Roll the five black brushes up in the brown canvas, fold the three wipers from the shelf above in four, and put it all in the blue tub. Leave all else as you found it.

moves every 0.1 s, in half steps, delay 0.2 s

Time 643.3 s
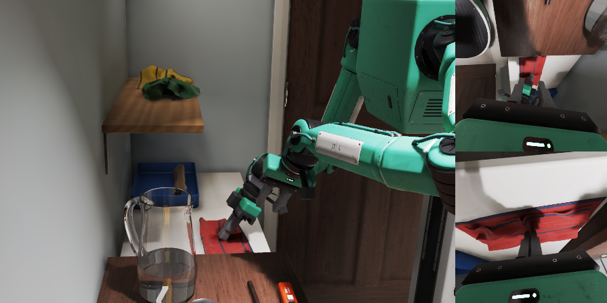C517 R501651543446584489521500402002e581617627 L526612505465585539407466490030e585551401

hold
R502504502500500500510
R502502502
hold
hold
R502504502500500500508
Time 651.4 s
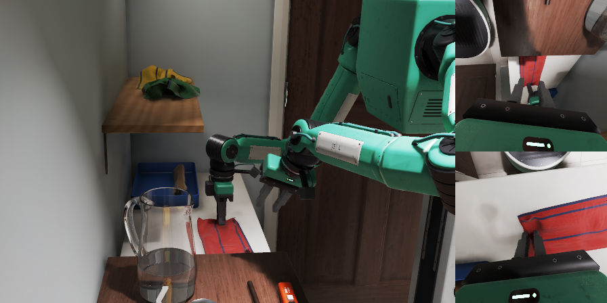C517 R500653568500600496518496402010e570613630 L526612505465585539407466490030e585551401

hold
R502504500500500500497
hold
R504506502
hold
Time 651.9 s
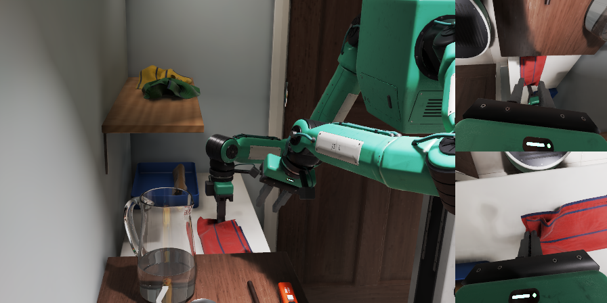C517 R500653568500600497518497402003e570613630 L526612505465585539406466490030e585551401

R502504502
R502504502500500500505
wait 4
R502498502
R504496500502500498500
R504490500
R502482500502500500500
R502480500502500500500
R504482500504500500500
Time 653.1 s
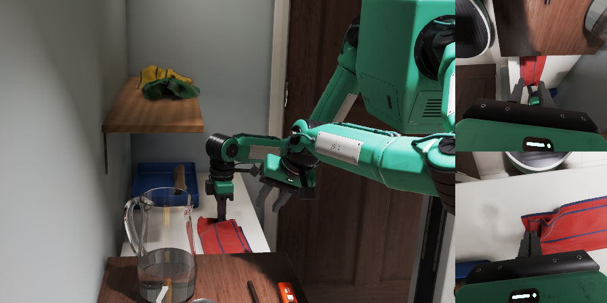C517 R501651568501600498518498402003e570613629 L526612505465585539406466490030e585551401

R502484500
R502488500
R502494500
hold
hold
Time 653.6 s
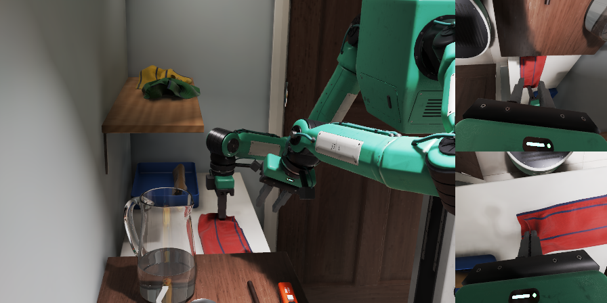C517 R501648568500600500517500402003e569613629 L526612505465585539406466490030e585551401

R500508502502500500500
R500516502502500500510
R500516502502500500506
R500514502502500500515
R500508502500500502500
R502502502500500502524
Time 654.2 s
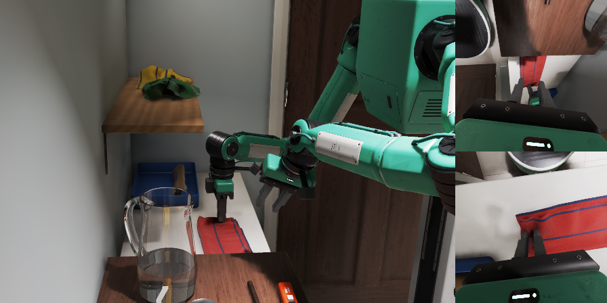C517 R501650568501600501517501402007e569613628 L526612505465585539406466490030e585551401

R502502502
R502502502
hold
hold
hold
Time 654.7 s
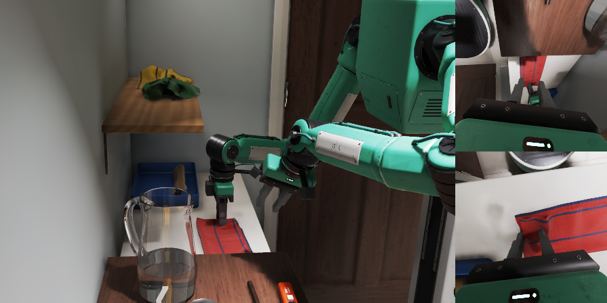C517 R501652568500600502518502402032e569613629 L526612505465585539406466490030e585551401

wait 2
R502500502
R502504502
R502506502
R502506500
R502506500
R502506502
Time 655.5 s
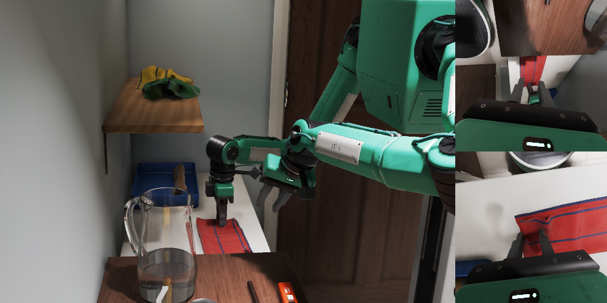C517 R501653568500600501518501402032e569613629 L526612505465585539407466490030e585551401

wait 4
R502506502500500500500
R502506502496500500500
hold
hold
hold
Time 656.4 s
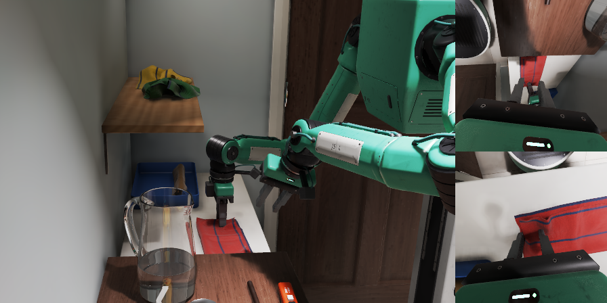C517 R501653568500600499518499402032e570613629 L526612505465585539406466490030e585551401

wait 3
R502504502500500500496
hold
R502506502
hold
R502506502500500500496
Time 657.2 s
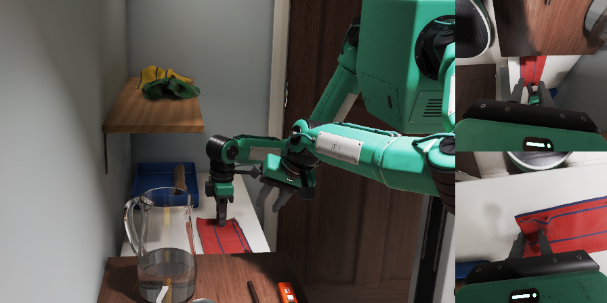C517 R501653568500600499518499402028e570613629 L526612505465585539407466490030e585551401

hold
R502506502500500500496
hold
R502506502500502500497
hold
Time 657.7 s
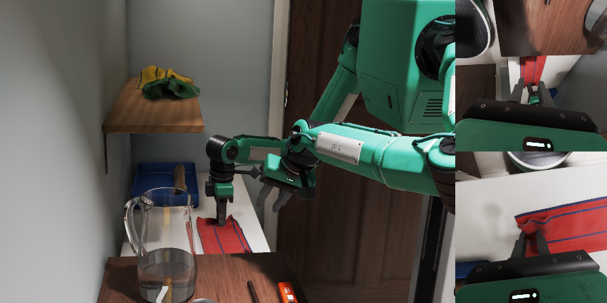C517 R500653568500600499518499402022e570613629 L526612505465585539407466490030e585551401

hold
hold
R502506502500500500497
hold
R504504502498500500496
hold
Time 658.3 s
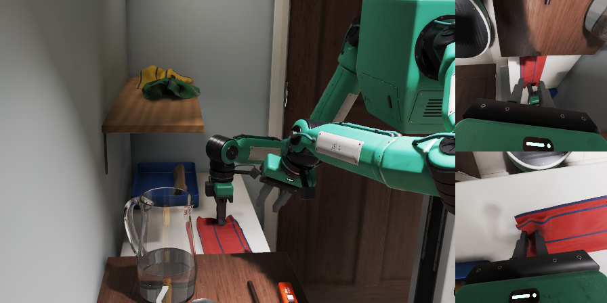C517 R500653568500600499517499401017e570613629 L526612505465585539407466490030e585551401

R504506500500500500496
hold
R504506500498500498497
hold
R502506502498500500500
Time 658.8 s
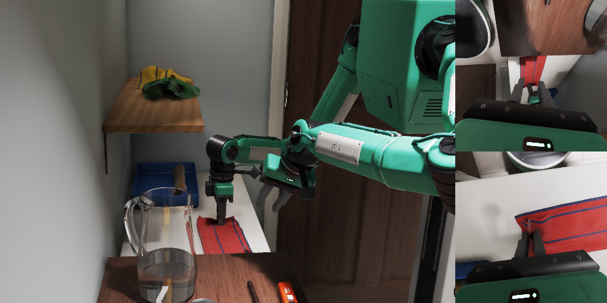C517 R500653568500600498517498401012e570613629 L526612505465585539407466490030e585551401

hold
R504506502500500500497
hold
hold
hold
R504500502500500500503
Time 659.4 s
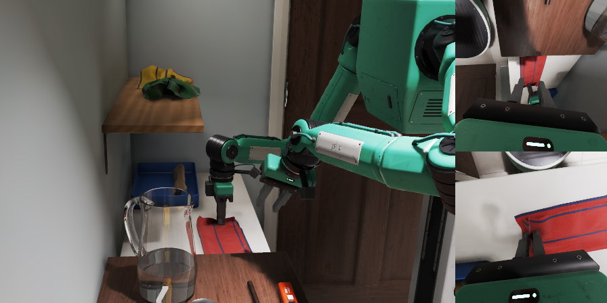C517 R500653568500600497517497402010e570613629 L526612505465585539406466490030e585551401

R504500500502500498516
R504500498
R504498496502498500514
R505498495
R503498490500500500514
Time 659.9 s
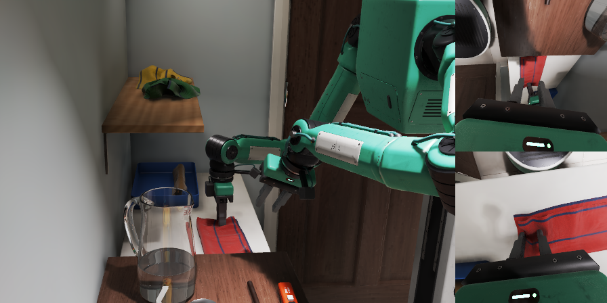C517 R501653568501600499517499402035e570613629 L526612505465585539406466490030e585551401

R503500488
R503500488500500500514
R503498490
R503498488500500500512
R503498488
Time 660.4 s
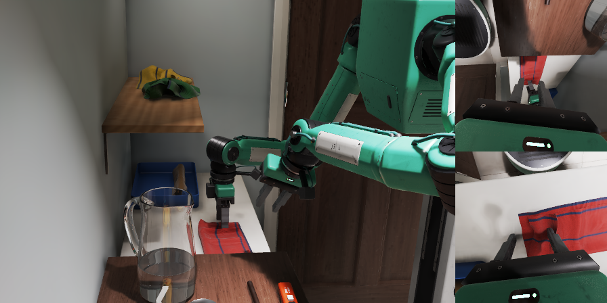C517 R501653565501600499518499402068e570613627 L526612505465585539407466490030e585551401

R503500490
hold
hold
R502500502
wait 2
R502502502
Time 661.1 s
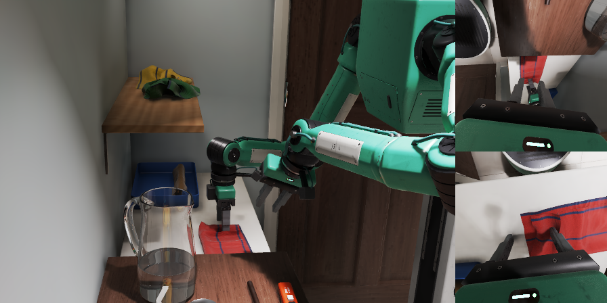C517 R502653562501600499518499402079e569614625 L526612505465585539406466490030e585551401

R502504502
hold
R502504502
R502506502
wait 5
R502494502
R502488502
R502478502
R502470502502500500503
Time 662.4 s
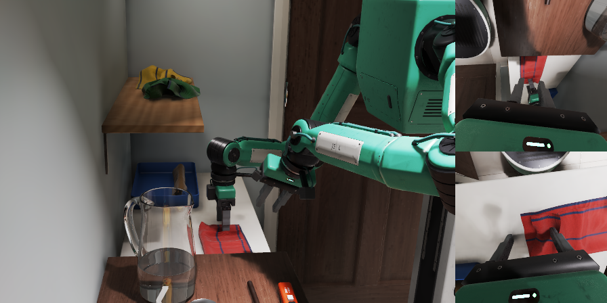C517 R502653562501600498518498402080e569614625 L526612505465585539406466490030e585551401

R501472494
R502478484500502500500
R505486474
R506494468498502502500
R506496470498502502500
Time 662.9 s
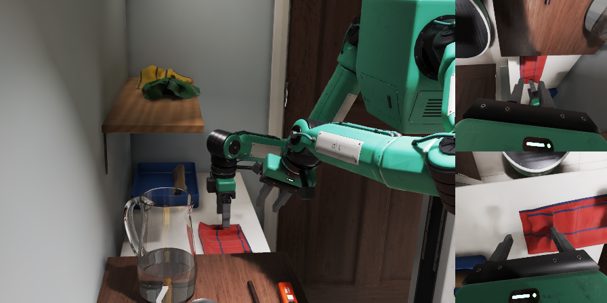C517 R502646561501600499517499402083e567613623 L526612505465585539407466490030e585551401

R506498481500502500503
R503498490
hold
hold
hold
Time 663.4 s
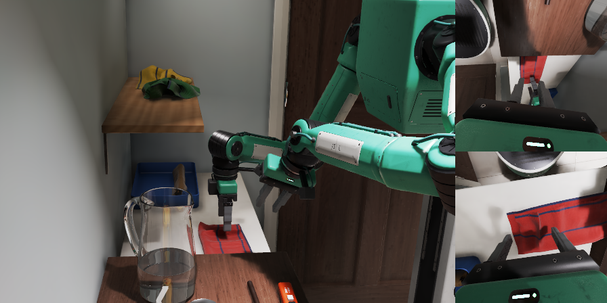C517 R503646554500600499516499401086e567613618 L526612505465585539406466490030e585551401

hold
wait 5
R502510500498500500500
R500520498
R498524496
R501522494
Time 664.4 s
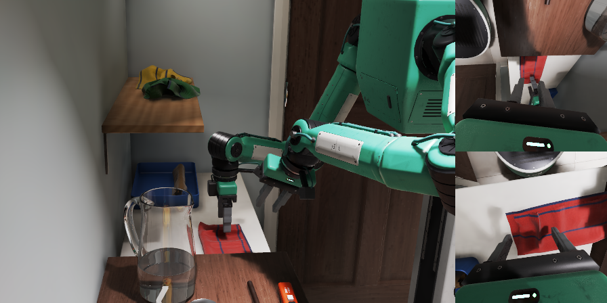C517 R503647554501600498516498401086e567613618 L526612505465585539406466490030e585551401

R500516498
R502506500
R502502502
hold
R502500502
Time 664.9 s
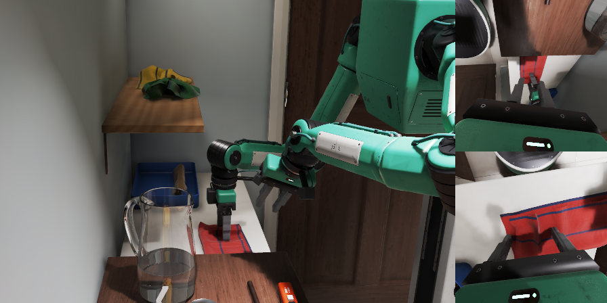C517 R502652553501600498516498401086e568614618 L526612505465585539406466490030e585551401

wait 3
R500502502
R500504502
R502506500
R502506500
R502506500498500500497
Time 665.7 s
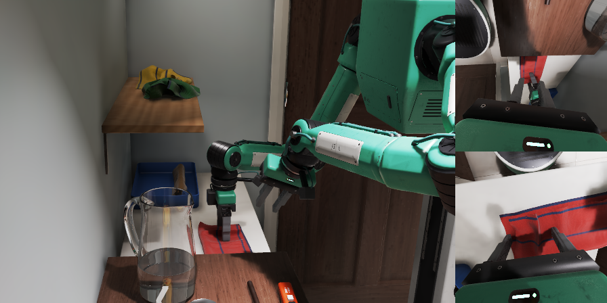C517 R502653553501600498516498401086e568614618 L526612505465585539406466490030e585551401

R502506500498500500496
hold
R502506500498500500503
hold
hold
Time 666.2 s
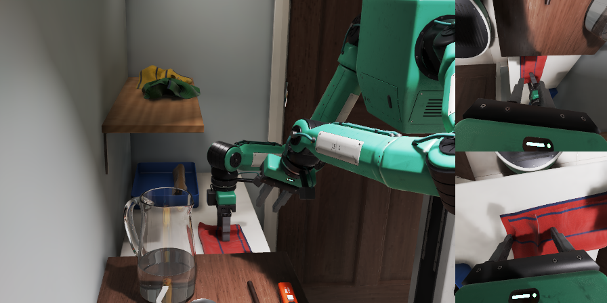C517 R502653553500600499516499401082e568614617 L526612505465585539407466490030e585551401

hold
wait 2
R502506502496500500496
R502504502
R504504502498500500497
hold
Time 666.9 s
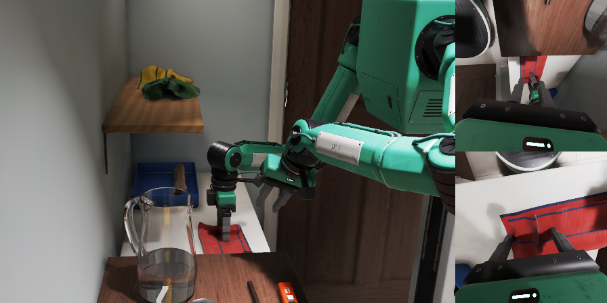C517 R502653553500600499515499401081e568614617 L526612505465585539407466490030e585551401

hold
hold
R504506500498500500496
hold
R502504500498500500496
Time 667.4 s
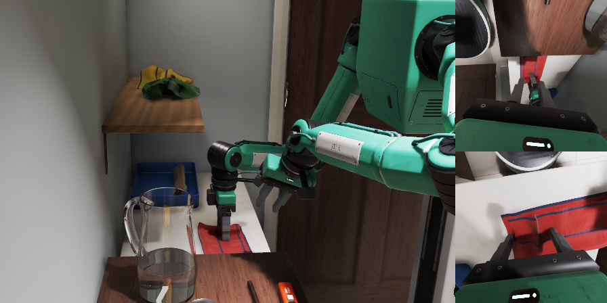C517 R502653553500600499515499401074e568614618 L526612505465585539407466490030e585551401

hold
R502506500498500500497
hold
R504504502498500500496
hold
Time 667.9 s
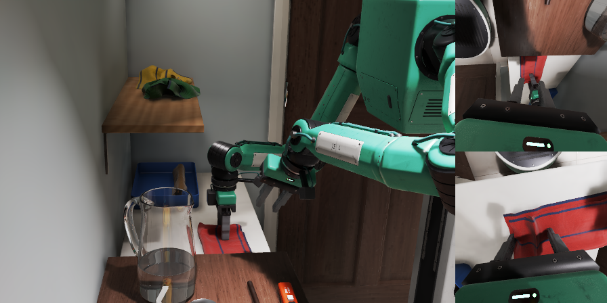C517 R502653553500600499515499401068e568614618 L526612505465585539407466490030e585551401

R502504500498500498497
hold
hold
hold
R504506502498500500496
hold
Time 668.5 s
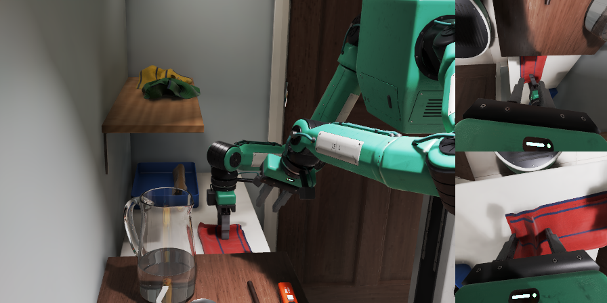C517 R502653553500600499515499401061e568614617 L526612505465585539407466490030e585551401

R504504502498500500497
hold
hold
R502506500
hold
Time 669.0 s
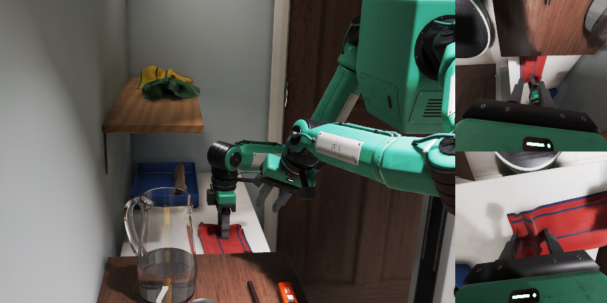C517 R502653553500600498515498401055e568614618 L526612505465585539407466490030e585551401

hold
hold
R504504500
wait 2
L495508505498500498500
L489520511497498494500
R502504502 L480532518493498489500
L475544523491498487500
L468556528490498483500
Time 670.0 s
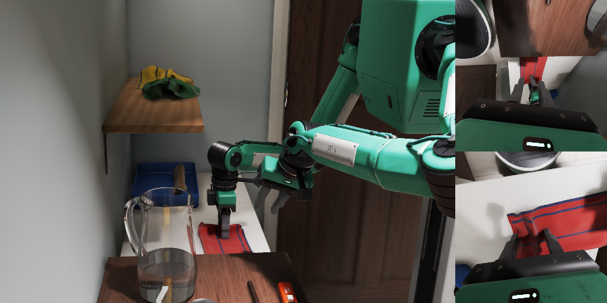C517 R502653553500600498515498401055e568614617 L525614506467586538406468490030e582553402

L462564532488496478500
L460568536486496478500
L461568538486498478500
L468564534488498480500
L470560531490498485500
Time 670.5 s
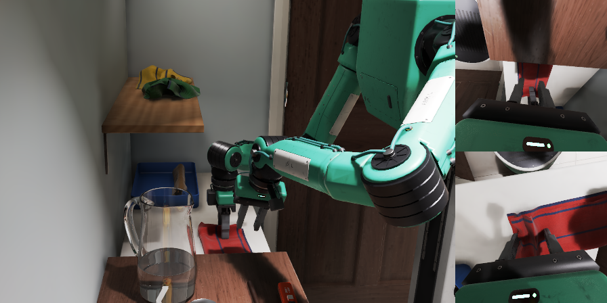C517 R502653553500600498515498401054e568614617 L515630514482594528402484490030e566562416

L477554527491498487500
L483546522491500489500e466516548
L490536515495500493500e478510534
L493524509496500498500
L500516504
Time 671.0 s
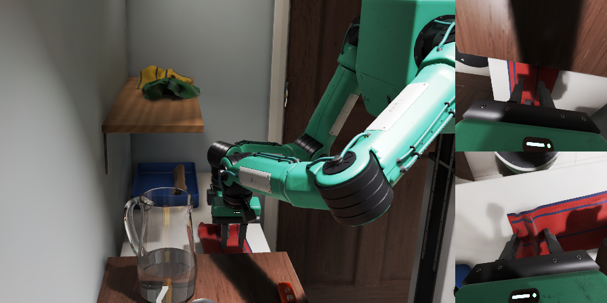C517 R502653553500600498515498401054e568614617 L508646522497598519401499490030e553569432

L502508500
L502504500
hold
hold
hold
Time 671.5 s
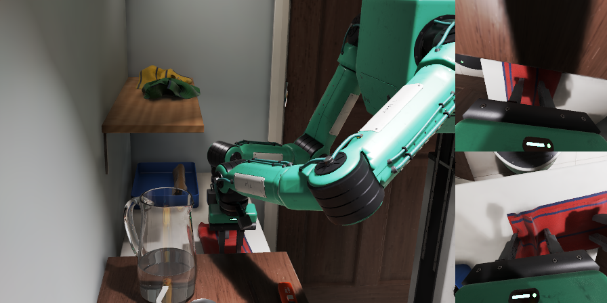C517 R502653553500600498515498401054e568614617 L507651523498599517401500490030e552571435

hold
L500500502
hold
L502502500
L502502500
L502502500
hold
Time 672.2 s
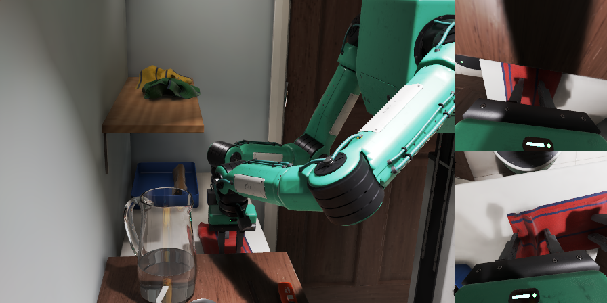C517 R502653553500600498515498401054e568614617 L507652523498599517401500490030e552571435

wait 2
L500500502
hold
L502500502
hold
L502500502
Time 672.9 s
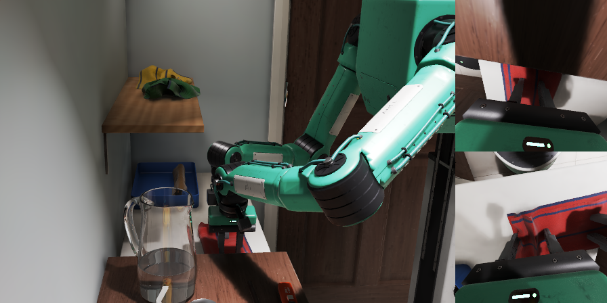C517 R502653553500600498515498401054e568614617 L507652523498598517401500490030e552572436

L502502502
hold
hold
L500502500
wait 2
R502504502498500500496
R502506504
R502504504498498500496
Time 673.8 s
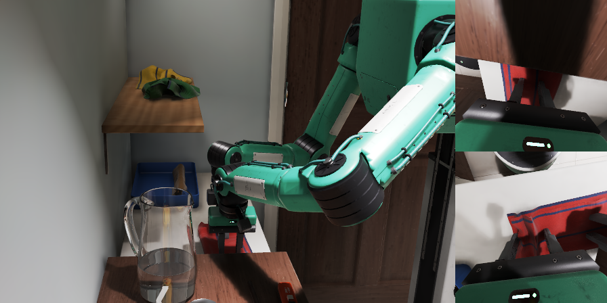C517 R502653553500600498515498401054e568614617 L507653523498598517401500490030e552572436

R501504506 L502500500
R501504506500500500496
R501504506
R501504506500500500496
R503504508
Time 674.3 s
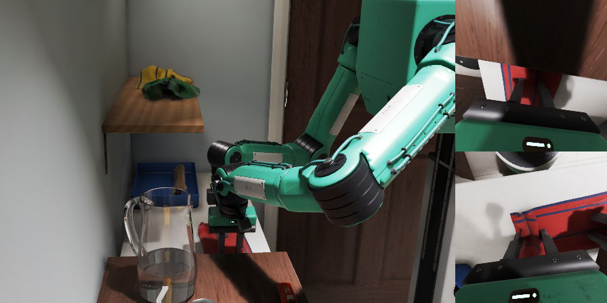C517 R502653553500600498516498401042e568614618 L507653523498598517401500490030e552572436

R503504508498500500496
R501504510
R501504508500502500496
R501506508
R501504508502500500496
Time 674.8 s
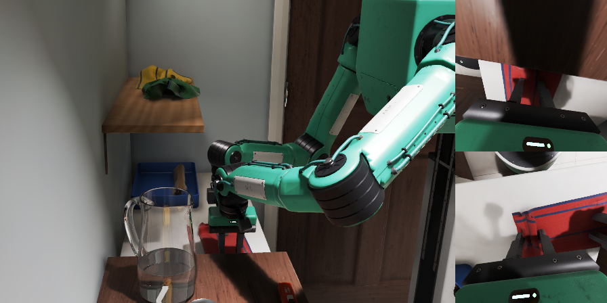C517 R502653554500600497516497401031e569614619 L507653523498598517401500490030e552572436

R501504510
R501504510500500498496
R501504510
R501504510502500500496
R501504510
